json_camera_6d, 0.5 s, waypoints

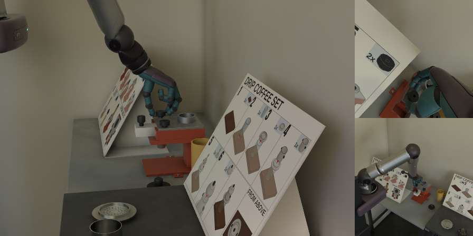R -46 -21 1516, 0 96 28, 95 -8 29, 32, tips 14 23 124, 24 69 125, 6 70 125, -10 41 60, -22 39 55. Base. Camera 509, -1 -96 -28
{"arm": {"position": [-0.046, -0.021, 1.516], "rotation": [-0.300, -0.267, 0.916, 0.954, -0.084, 0.288], "gripper": 0.032, "thumb": [0.014, 0.023, 0.124], "index": [0.024, 0.069, 0.125], "middle": [0.006, 0.070, 0.125], "ring": [-0.010, 0.041, 0.060], "little": [-0.022, 0.039, 0.055]}, "base": [0.000, 0.000, 0.000]}

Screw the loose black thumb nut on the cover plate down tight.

{"arm": {"position": [-0.046, -0.020, 1.509], "rotation": [-1.000, 0.000, 0.031, 0.029, -0.273, 0.962], "gripper": 0.031, "thumb": [0.015, 0.024, 0.124], "index": [0.024, 0.069, 0.125], "middle": [0.006, 0.070, 0.125], "ring": [-0.010, 0.041, 0.066], "little": [-0.021, 0.039, 0.058]}, "base": [0.000, 0.000, 0.000]}
